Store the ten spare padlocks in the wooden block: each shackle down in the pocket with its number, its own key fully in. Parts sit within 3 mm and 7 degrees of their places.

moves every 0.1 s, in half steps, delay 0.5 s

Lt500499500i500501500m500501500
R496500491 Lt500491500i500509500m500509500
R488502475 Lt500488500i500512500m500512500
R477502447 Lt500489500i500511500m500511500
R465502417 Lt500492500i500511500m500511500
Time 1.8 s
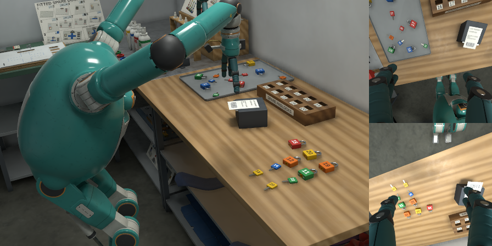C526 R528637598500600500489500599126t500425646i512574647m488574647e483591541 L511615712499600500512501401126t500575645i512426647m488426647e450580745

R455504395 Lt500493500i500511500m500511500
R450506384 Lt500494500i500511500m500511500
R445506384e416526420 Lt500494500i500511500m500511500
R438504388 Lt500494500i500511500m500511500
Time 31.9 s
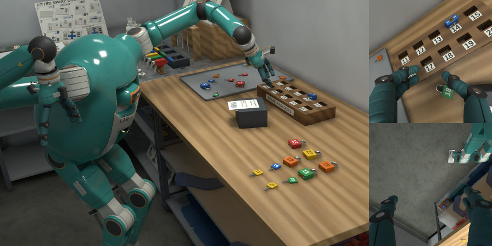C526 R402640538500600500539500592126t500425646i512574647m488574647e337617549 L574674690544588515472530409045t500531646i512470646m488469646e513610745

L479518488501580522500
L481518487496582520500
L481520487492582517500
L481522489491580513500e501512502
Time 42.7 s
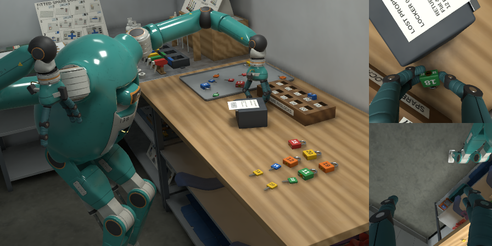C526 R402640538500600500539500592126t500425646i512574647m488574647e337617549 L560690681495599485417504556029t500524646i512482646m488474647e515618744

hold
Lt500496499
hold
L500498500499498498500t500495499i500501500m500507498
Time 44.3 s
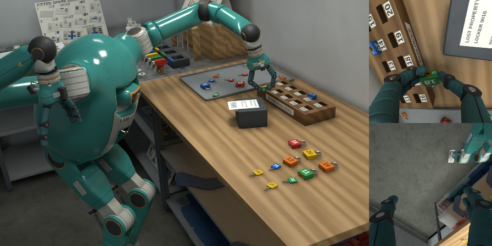C526 R402640538500600500539500592126t500425646i512574647m488574647e337617549 L569677681526596504404527487026t500523645i512485645m488474647e515611741

L537470498465432446500
L535474499463438445500
L533484500462446447500
L529500500467456454500
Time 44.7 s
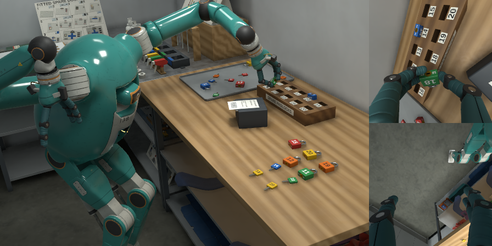C526 R402640538500600500539500592126t500425646i512574647m488574647e337617549 L578670681551584517442549434026t500523646i512485645m488474647e516609737

L521522501475470465500
L511538499484484481500
L504538500494494492500
L502526499
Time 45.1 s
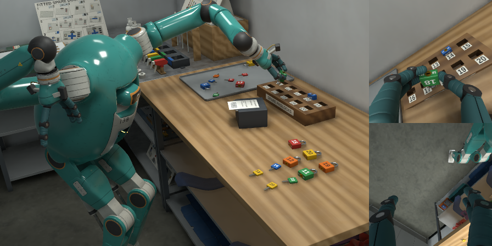C526 R402640538500600500539500592126t500425646i512574647m488574647e338617549 L588663681573562529507535407026t500523646i512485645m488474647e518611731

L500514500
L498504501500500500500
hold
hold
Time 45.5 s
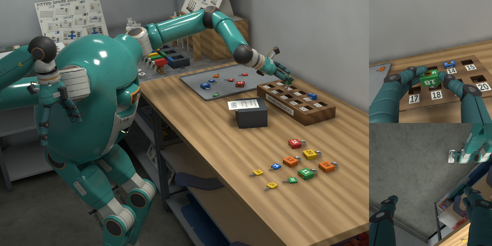C526 R402640538500600500539500592126t500425646i512574647m488574647e338617549 L591669681578553533526520406026t500523646i512485645m488474647e520616729

hold
L509506500504496500500
L515512499508494498500
L513522499508496498500
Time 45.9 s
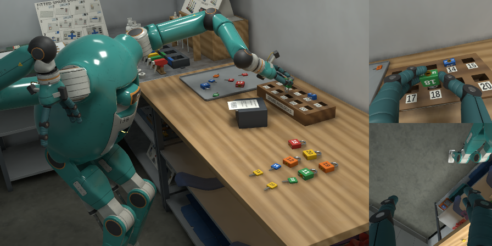C526 R402640538500600500539500592126t500425646i512574647m488574647e338617549 L591671681578553533526520406026t500523646i512485645m488474647e521618728

L506526499506498499500
L496526497
L490522498
L486514493e501500493
L482508491
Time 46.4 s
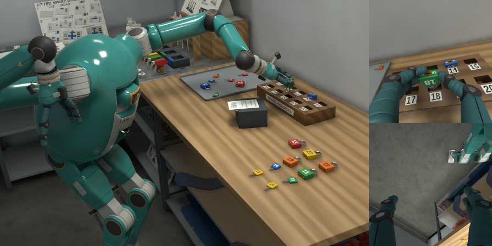C526 R402640538500600500539500592126t500425646i512574647m488574647e338617549 L593672681578551536529522407026t500523646i512485645m488474647e521619725

L483504492
L487504495
hold
L500500500
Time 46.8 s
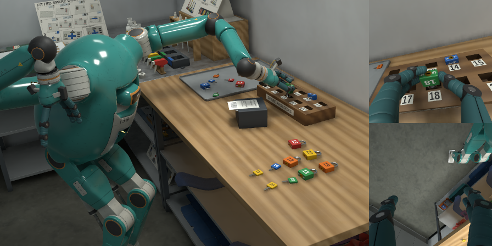C526 R402640538500600500539500592126t500425646i512574647m488574647e338617549 L592678681577550538530525408026t500523646i512485645m488474647e522622723

L511502504
L519504509
L514504507
L504504503
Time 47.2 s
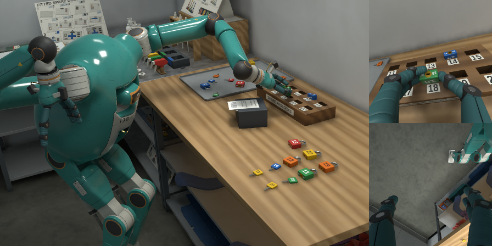C526 R402640538500600500539500592126t500425646i512574647m488574647e337617549 L589679679578550538530525408026t500523646i512485645m488474647e522622722

hold
hold
hold
L500500500
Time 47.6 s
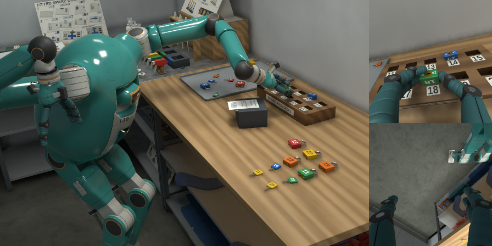C526 R402640538500600500539500592126t500425646i512574647m488574647e337617549 L591680680578550538530525408026t500523646i512485645m488474647e522622722

L500502500498500496500
L500506500
L500510500
L500510500
L500508500
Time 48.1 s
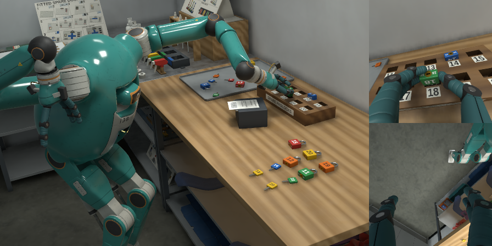C526 R402640538500600500539500592126t500425646i512574647m488574647e337617549 L592680680578550538530525408026t500523646i512485645m488474647e522623722

L500508500
L500510500
L499510498
L499510498
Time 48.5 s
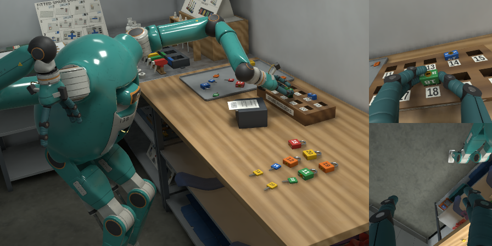C526 R402640538500600500539500592126t500425646i512574647m488574647e337617549 L592682680578549538530524408026t500523646i512485645m488474647e523624722

L498510501
L498510501
L498508501
hold
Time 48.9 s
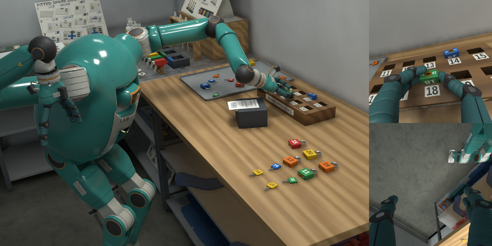C526 R402640538500600500539500592126t500425646i512574647m488574647e337617549 L592684680578549538530524408026t500523646i512485645m488474647e523625722

L500500500t500495498
hold
hold
L500500500500500500500
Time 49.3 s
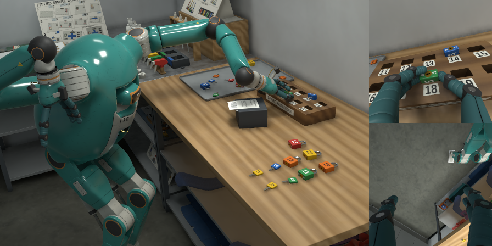C526 R402640538500600500539500592126t500425646i512574647m488574647e337617549 L592685680579549538530523408026t500523645i512485645m488473647e523626721

hold
hold
L498500501t500497499m500506498
Lt500499500m500501500
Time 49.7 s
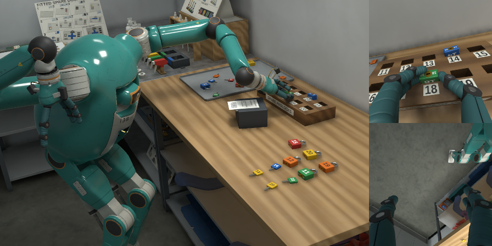C526 R402640538500600500539500592126t500425646i512574647m488574647e337617549 L592685680578549538530523408027t500523645i512485645m488474647e523626721

Lt500501500i500499500m500499500
Lt500502500i500497500m500497500
Lt500504500i500495500m500496500
Lt500505500i500495500m500496500
Lt500505500m500498500
Lt500505500m500501500
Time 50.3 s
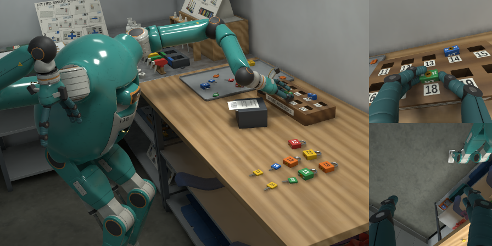C526 R402640538500600500539500592126t500425646i512574647m488574647e337617549 L592685680579549538530523408027t500523645i512485645m488473647e523626722

Lm500502500
Lt500504501
Lt500504501
L499498498m500501500
